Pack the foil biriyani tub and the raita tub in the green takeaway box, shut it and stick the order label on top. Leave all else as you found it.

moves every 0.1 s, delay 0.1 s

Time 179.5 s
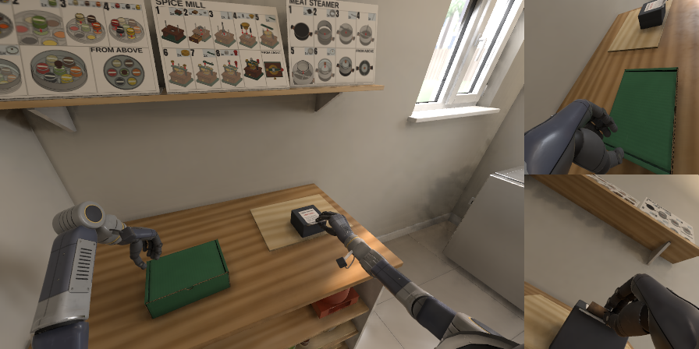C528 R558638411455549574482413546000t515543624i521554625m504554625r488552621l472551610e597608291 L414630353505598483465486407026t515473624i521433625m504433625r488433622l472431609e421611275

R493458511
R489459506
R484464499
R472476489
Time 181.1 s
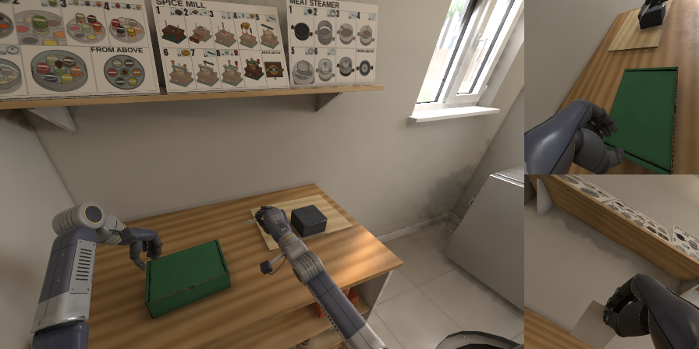C528 R494617386453550573480414546000t515543624i520554625m504554625r488552621l472551610e566636275 L414630353505598483465486407026t515473624i521433625m504433625r488433622l472431609e422611275

R465501481
R468500483
R469501483e478502492
R469501483500499500500e484501496
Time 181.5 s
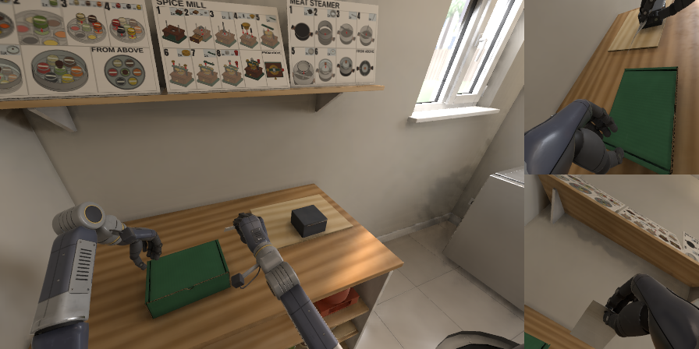C528 R477618378453549573480413545000t515543624i520554625m504554625r488552621l472551610e550640268 L414630353505598483465486407026t515473624i521433625m504433625r488433622l472431609e422612275

R469499483e484500497
R463500480500499500500e483500499
R455500477e483499503
R451500475
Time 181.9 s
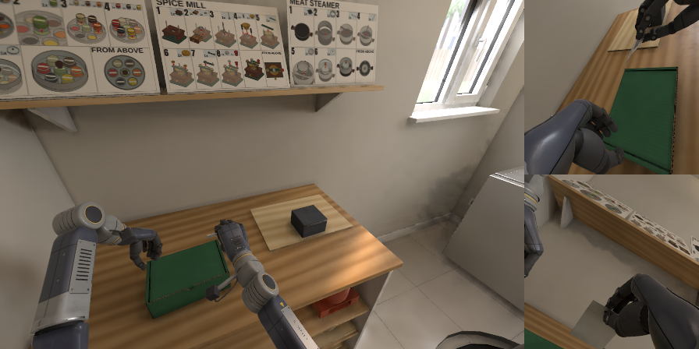C528 R463619370452550572479414546000t515543624i520554625m504554625r488552621l472551610e543640266 L414630353505598483465486407026t515473624i521433625m504433625r488433622l472431609e422612275

R452499475
R461499479501499500500
R473499485t500508498i500493497
R487500492
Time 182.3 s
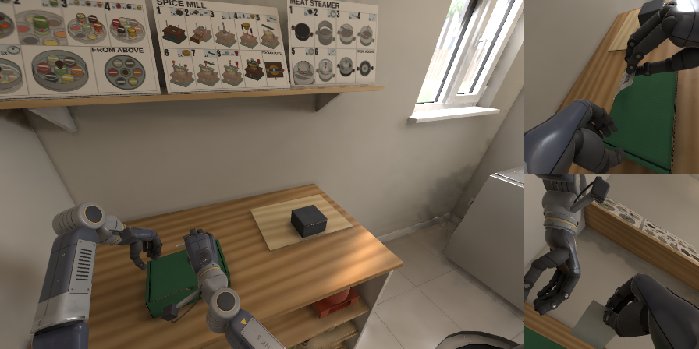C528 R443619360451549572479413545000t515543624i520554625m504554625r488552621l472551610e536639270 L414630353505598483465486407026t515473624i521433625m504433625r488433622l472431609e422612275

R496500496
R500499498
hold
hold
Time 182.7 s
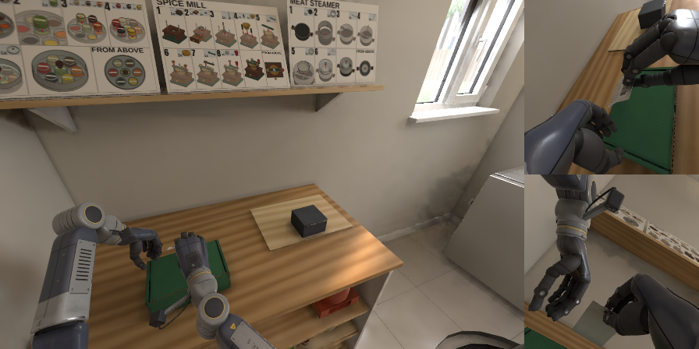C528 R439619358451549572479413545000t515543624i521554625m504554625r488552621l472551610e535639271 L414630353505598483465486407026t515473624i521433625m504433625r488433622l472431609e422612275

hold
R502499500
R503500500 L502499499
hold
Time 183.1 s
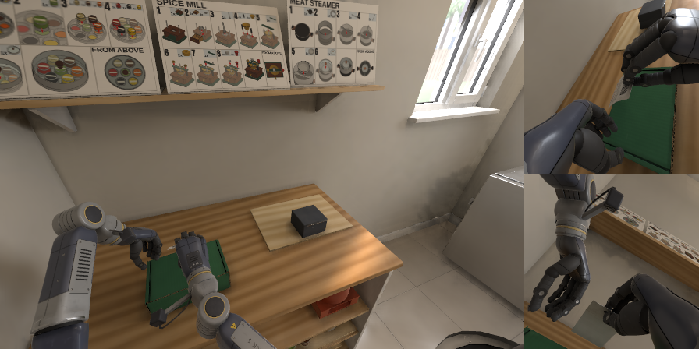C528 R439619358451549572479413545000t515543624i521554625m504554625r488552621l472551610e535639271 L414630353505598483465486407026t515473624i521433625m504433625r488433622l472431609e422612275

R501499499
hold
L501499499
R501500499
R501504498
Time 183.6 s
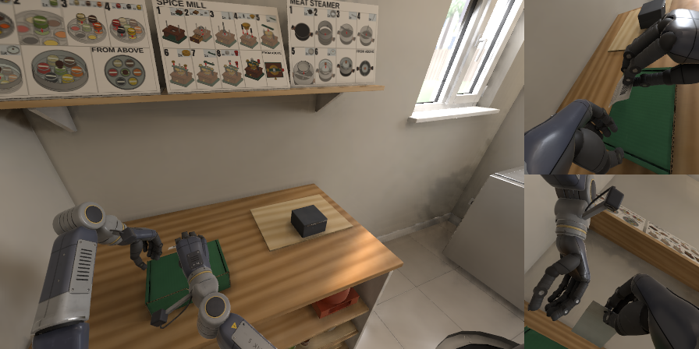C528 R439619359451549572479413545000t515543624i521554625m504554625r488552621l472551610e535639270 L415630353505598483465486407026t515473624i521433625m504433625r488433622l472431609e422612275

R502510497
R502517496
R503522494 L502500500
R505525491 L506501503
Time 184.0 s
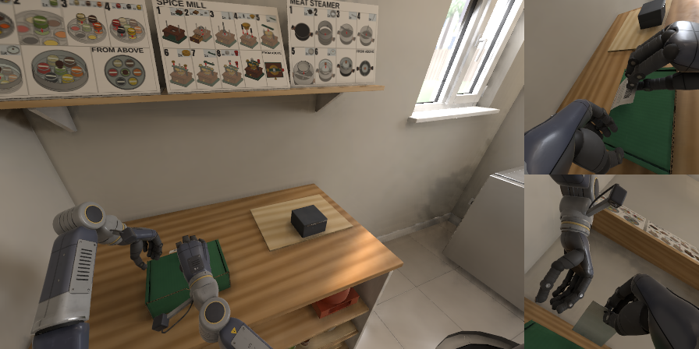C528 R440624358451549572479413545000t515543624i521554625m504554625r488552621l472551610e536639269 L415630353505598483465486407026t515473624i521433625m504433625r488433622l472431609e422612275

R505525489 L511504506
R505522490 L518507510
R505517492 L524510514
R504512493 L527512516
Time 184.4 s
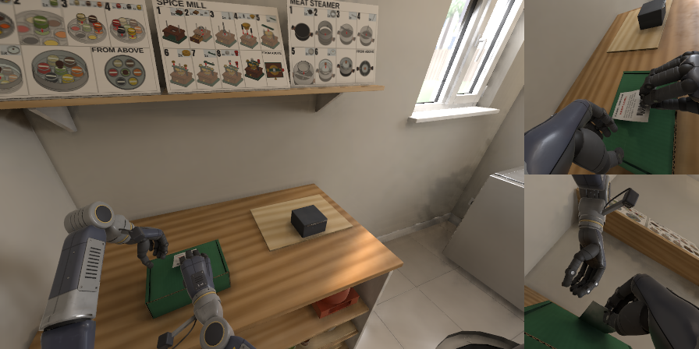C528 R441634354451549572479413545000t515543624i521554625m504554625r488552621l472551610e540640266 L419632357505598483465486407026t515473624i521433625m504433625r488433622l472431609e424611276

R503507496499500500500 L528514515
L524515511
L519515506
L513513503
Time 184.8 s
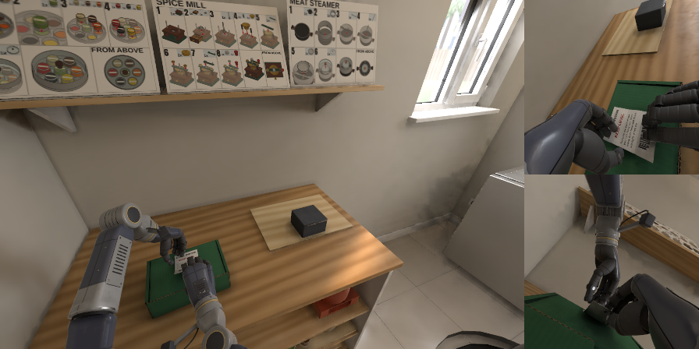C528 R442638352451550572479414546000t515543624i521554625m504554625r488552621l472551610e541640264 L430638363505598483465486408026t515473624i521433625m504433625r488433622l472431609e429611278

L508511501
L504508499
L502507498
hold
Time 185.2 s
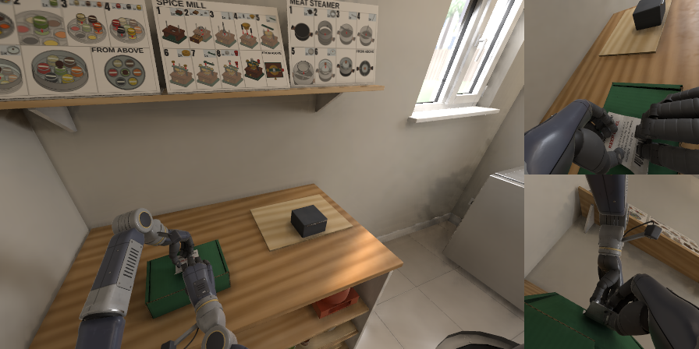C528 R442639352451550572479414546000t515542625i521554625m504553625r488552621l472551610e541640265 L434643365505599484465487407025t515474624i521434625m504435624r488433622l472431609e431613278

hold
Rt501506498i500495499m500497499 Lm500497502
Rt500501500i500499500m500499500 Lt500498501r500499500
Rt500499500i500501500m500501500r500501500l500501500 Lt500498500m500496502
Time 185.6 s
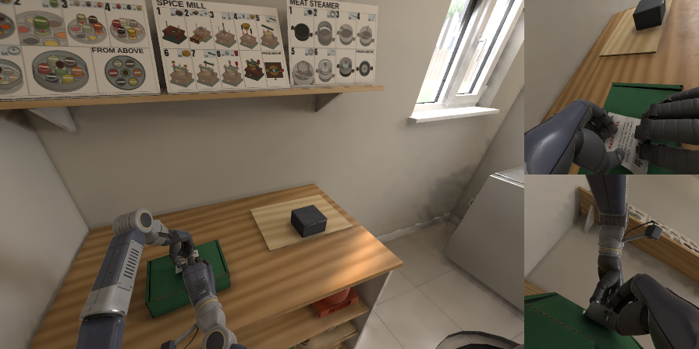C528 R442638352451550572479414546000t515541625i521554625m504553625r488552621l472551610e541640265 L434643365505599484465487407025t515474624i521434625m504435624r488434622l472431609e431613278

R500499499t500498500i500503500m500503500r500503500l500503500 Li500498501m500495502r499498500
Rt500497500i500504500m500505500r500504500l500504500 Lt500498500
Rt500494500i500506500m500506500r500507500l500507500 Lm500494503
Rt501488499i500509500m500508500r500509500l500511500
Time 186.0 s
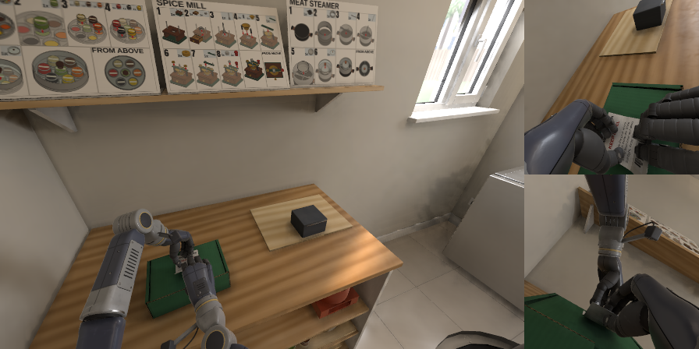C528 R442638352451550572479414546004t514538625i521557625m504557625r488555621l473554609e541640265 L434643365505599485465487407023t515472625i521434625m504435624r487432621l472431609e431613278

Rt501488498i500506500r500509500l500508500 Lt500501500i500497501m500493503
Rt502490498m500504500l500507500 Lr501500500
Rl500505500 Lr501501500
Lm500492503
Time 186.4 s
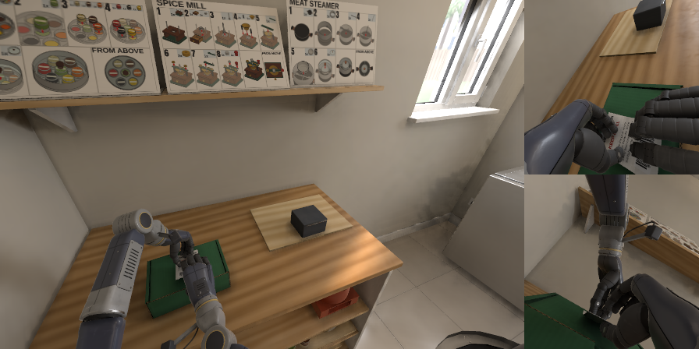C528 R442638353451550572479414546024t515525623i521564625m504564625r488565621l473564610e541640265 L434643365505599485465487407023t515473625i521435625m504435624r487432621l472431609e431613278

Rt501500500 Li501496501
Rt501502500 Lm500491504
Rt501503501 Li501495501
Rt501504501 Lm500490504
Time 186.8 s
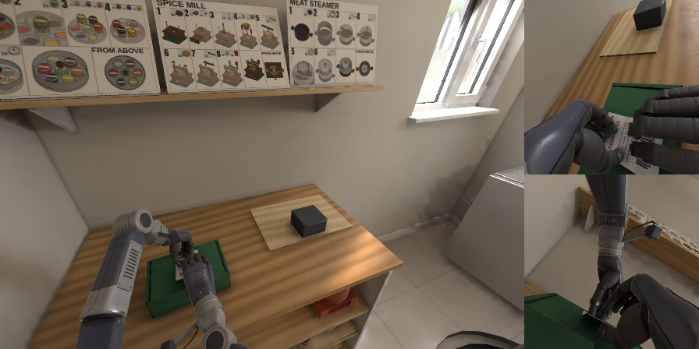C528 R442638353451550572479413545025t515524623i521564625m504564625r488565621l473567610e541640265 L434643365505599485465488407024t515473625i521434626m504435625r488433621l472431609e431613278

L501506498i500495500
R501500499t501503500 Li500496500m500490503
R502500498 Lm500489503
R504500495t501502500
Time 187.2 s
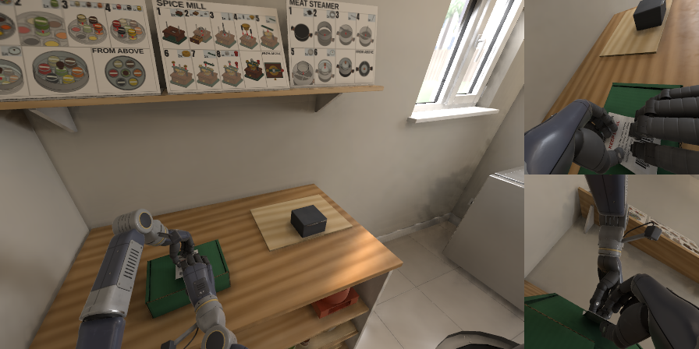C528 R442638352451550572479414546021t515528624i521564625m504564625r488565621l473567610e541640265 L434643365505599485465487407025t515473625i521432625m504435625r488433621l472431609e431613278

R507499491t501502500 Lm500488504
R512496486 L501506498i500498501
R518494481t500502500 L499505500
R525491479 L497505503i499499500m499488504
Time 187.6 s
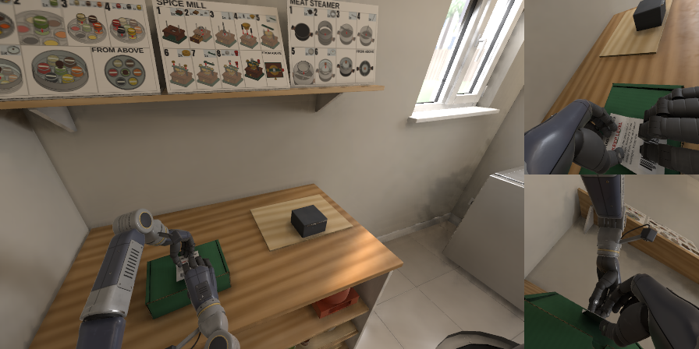C528 R445638349451550572479414546020t516529625i521564625m504564625r488565621l473567610e544641262 L435643365505599485465487407026t515473625i521432625m505434625r488433621l472431609e431613278

R531487483t499500500 L495506506i499500500
R535484490t499494500i500506501m500506500r500505501l500505500 L494506508i500502500
R539480497t499485500i500514501m500514500r500512501l500512500 L494505508
R540477502t500478500i500522500m500519500r500518501l499521500 L496505505
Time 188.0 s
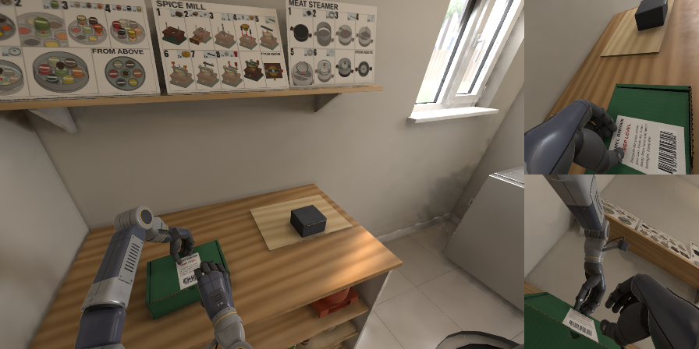C528 R460632342451550572479414546025t515527625i521567625m504567625r488568622l473570610e555640248 L433642369505599484465487407026t515473625i521432626m505433625r488433621l472431609e430608282

R537477505t500474499i500525499m500522500r500523500l499523497 L499505499m498489504
R530480506t501476500i500526499m500523501r500523501l500521494 L502505492499499500500
R521485504t500480499m500523500r500520499l500515493 L505506485499498500500
R513490502t500487498 L508507480499497500500
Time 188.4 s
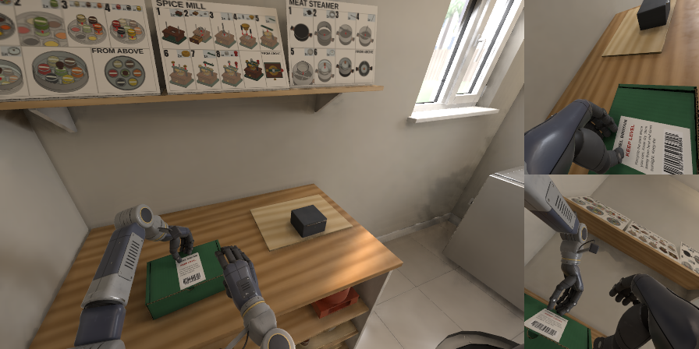C528 R474623344451550572479414546077t515501625i521594626m504591626r488592623l472593608e557638241 L433642369505599485465487407027t515473625i521433626m503431626r488433621l472431609e430609281

R506495500i500504499r500509499 L512508474498496500500m500495503
Rl500503498 L514509471497496499500m501498502
L513510470496497499500m501500502
L513510470496497499500m502502501
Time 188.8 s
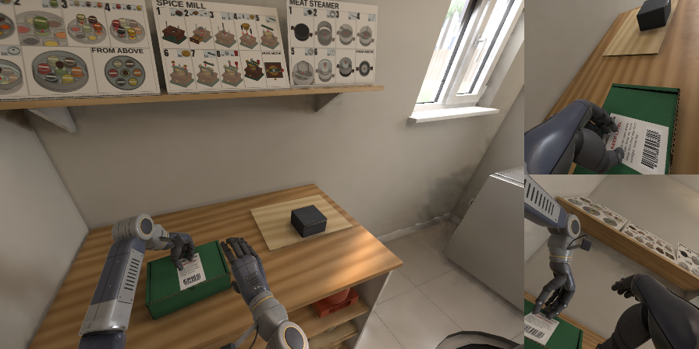C528 R477621344451550572479414546096t515488623i521605624m504606626r488607622l472602603e558638240 L437642361505599488471490405030t515473625i521433626m502425627r488433621l472431609e433618273

L513510471496496499500m502504501
L512509472496497500500m502504501
L510506475496498500500m501503501
L508502478m501502501
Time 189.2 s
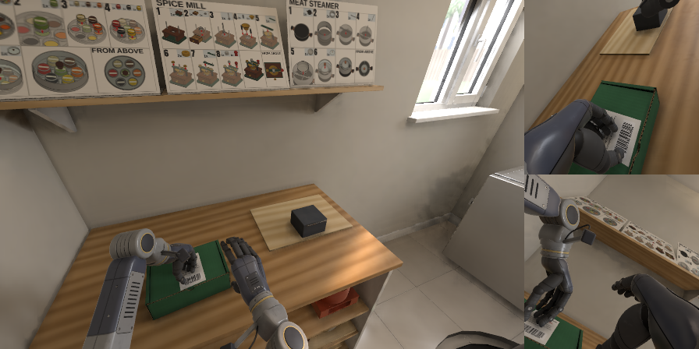C528 R477621345451550572479414546096t515488623i521605624m504606626r488607622l473601604e558638240 L442642350506599487476489403027t515473625i521433626m504430626r488433621l472431609e435626265

L503495481497499499500m500501500
L497486482t500505500i500496500m500495500r500495500l500495500
L490476481t500513500i500487500m500487499r500488500l500487500
L484469478t500521500i500480500m500480499r500484501l499479499
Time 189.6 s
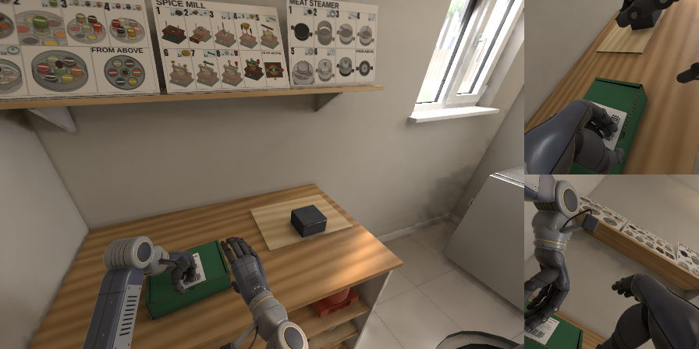C528 R477621344451550572479414546096t515488623i521605624m504606626r488607622l473601604e558638239 L443640342507599485478487403028t515474625i521432626m505432627r488432621l472430609e436628261

L479465474t500525500i500475500m500476499r500480501l500477496
L476465472t500525499i500474499m499475499r500477500l500479493
L477469474t500519498i500482498m499481499r500477499l500486494
L481474478
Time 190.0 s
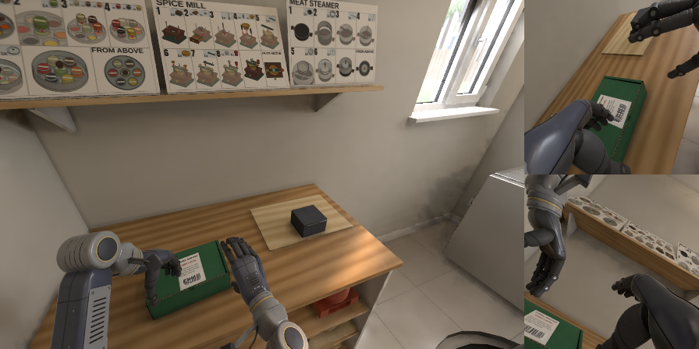C528 R477621344451550572479414546096t515488623i521605624m504606626r488607622l473602604e558638239 L435626331507599485478487403083t515502625i521404626m504404626r488408623l472403606e432627262

L487481484e482493502
L492488490e477494497
L496495495e485496497
L500498498e495498499
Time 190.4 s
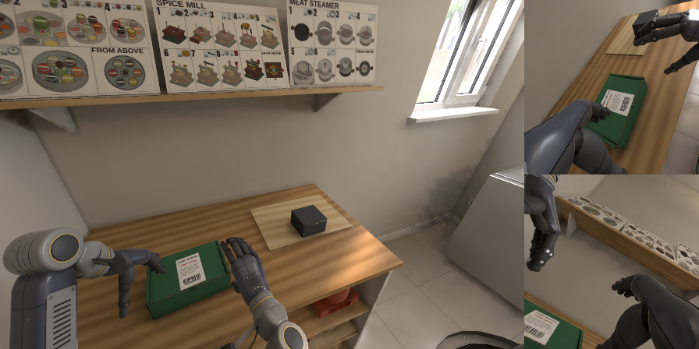C528 R477621344451550572479414546096t515488623i521605624m504606626r488607622l473602604e558638239 L429617324507599485478486403096t515512623i521394624m504394625r488393622l472396602e425624263

hold
hold
hold
hold
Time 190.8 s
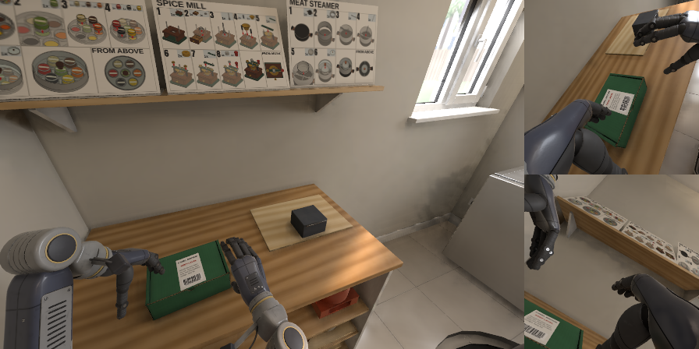C528 R477621344451550572479414546096t515488623i521605624m504606626r488607622l473602603e558638239 L428617324507598484478486403096t515512623i521394624m504394625r488393622l472396602e424624262

hold
hold
hold
hold
hold
hold
hold
hold
hold
hold
hold
hold
L500499499
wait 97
L505504501501499502500
L510510504501498504500
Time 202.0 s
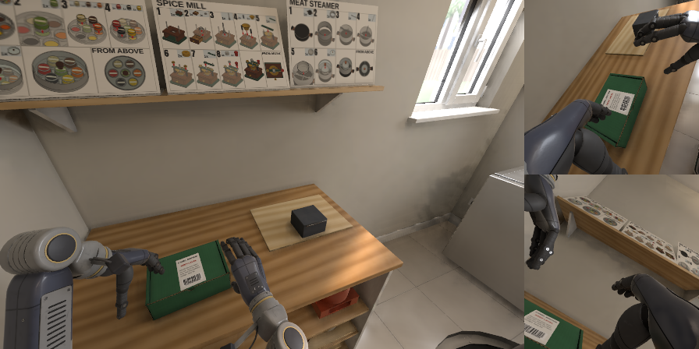C528 R477621344451550572479414546096t515488623i521605624m504606626r488607622l472603603e558638239 L428617324507599484478486403096t515512623i521394624m504394625r488393622l472396602e424624263

L516518507501496507500
L522526510501495510500
L526531511502494511500
L526532511502495510500
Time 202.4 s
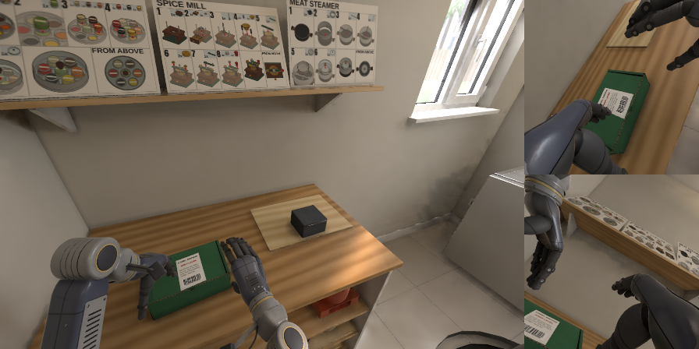C528 R477621344451550572479414546096t515488623i521605624m504606626r488607622l472603603e558638239 L436627328496599486486485402096t515512623i521394624m504394625r488393622l472396602e428628259

L522530510502496507500
L516527507501497505500
L510521503
L505515501
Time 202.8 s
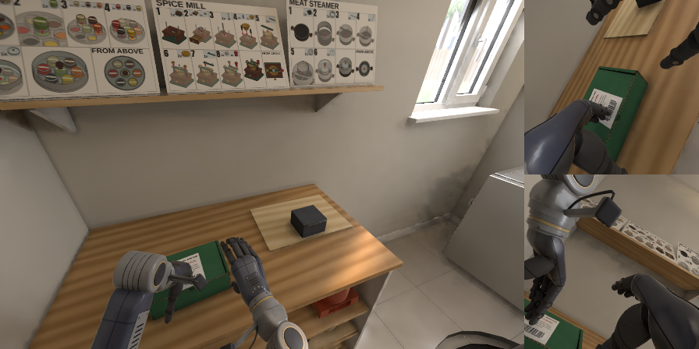C528 R477621344451550572479414546096t515488623i521605624m504606626r488607622l472603603e558638239 L444641332486598486493485401096t515512623i521394624m504394625r488393622l472396602e434632254

L502509500
L500506499
Lm501499500
L500504498499500500500
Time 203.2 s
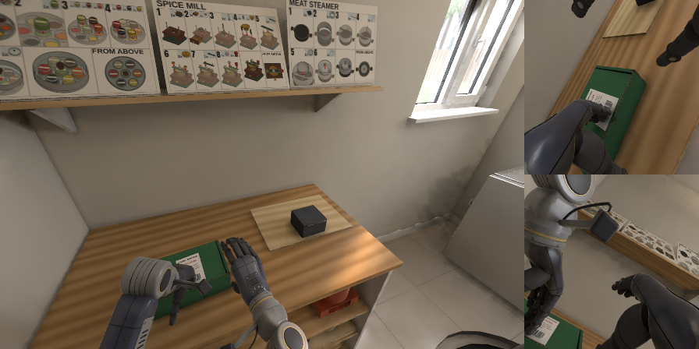C528 R477621345451550572479414546096t515488623i521605624m504606626r488607622l472603603e558638240 L444643333486598489493488401096t515512623i521394624m503394625r488393622l472396602e434633252

L500500499m501499501
L499495498
L497486495m501498501
L493475491m501499500
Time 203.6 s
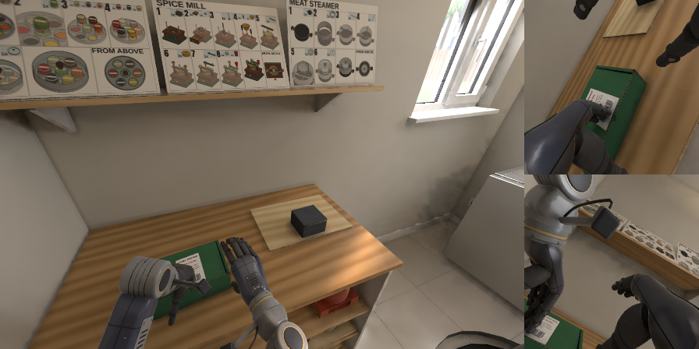C528 R477621345451550572479414546096t515488623i521605624m504606626r488607622l472603603e558638239 L444641332486598488493487401096t515512623i521394624m504393625r488393622l472396602e435633252

L487467483m500501500
L481463478m500501500
L479463476
L480465477e484490512
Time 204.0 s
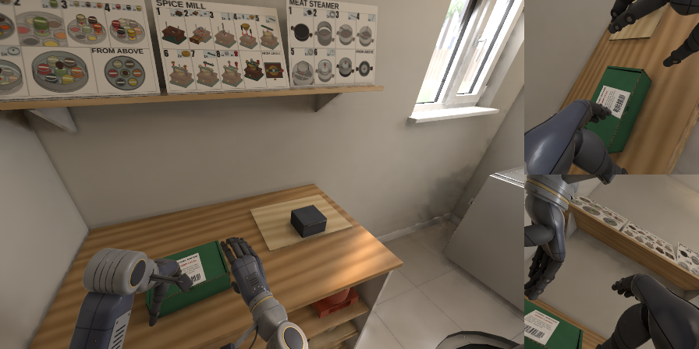C528 R477621344451550572479414546096t515488623i521605624m504606626r488607622l472603603e558638239 L437625324487598488493487401096t515512623i521394624m504394626r488393622l472396602e431630257

L485473483e469486507
L490483489e458483501
L494492493e471489498
Le490496499
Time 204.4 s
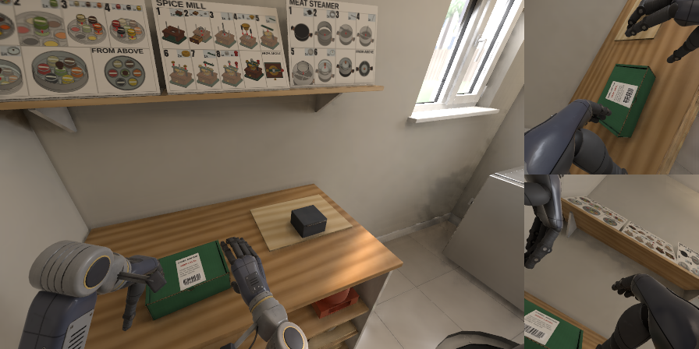C528 R477621344451550572479414546096t515488623i521605624m504606626r488607622l472603603e559638239 L432617319486598488493487401096t515512623i521394624m504394626r488393622l472396602e418624258

hold
hold
L501500499
hold
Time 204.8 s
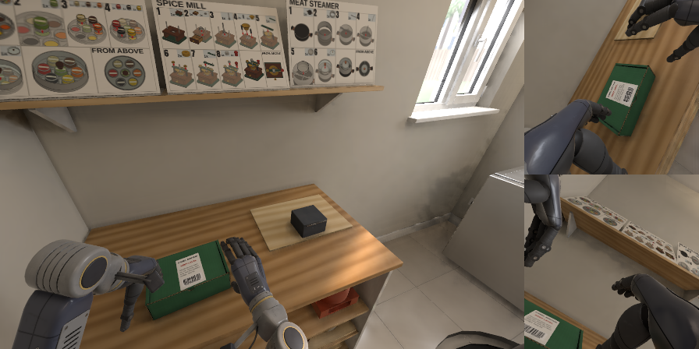C528 R477621344451550572479414546096t515488623i521605624m504606626r488607622l472603603e558638239 L432617318487598487493486401096t515512623i521394624m504394626r488393622l472396602e417624258

hold
hold
hold
hold
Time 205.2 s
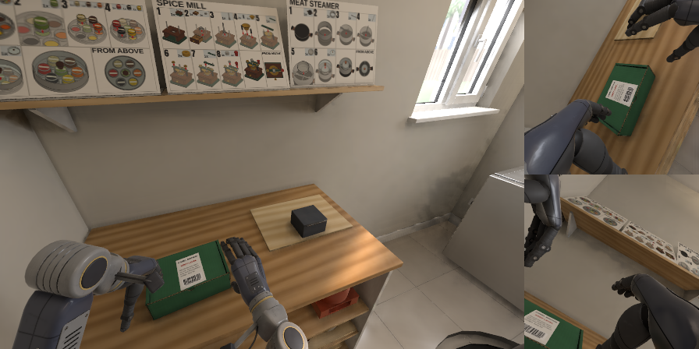C528 R477621344451550572479414546096t515488623i521605624m504606626r488607622l472603603e558638239 L432617318487598487493486401096t515512623i521394624m504394626r488393622l472396602e417624258

hold
hold
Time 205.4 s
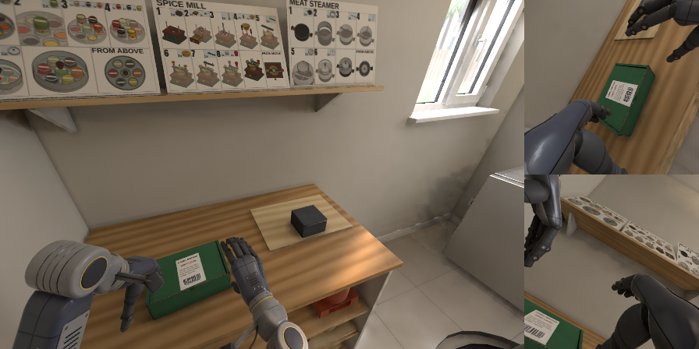C528 R477621344451550572479414546096t515488623i521605624m504606626r488607622l472603603e558638239 L432617318487598487493486401096t515512623i521394624m504394626r488393622l472396602e417624258

hold
hold
hold
hold
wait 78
done
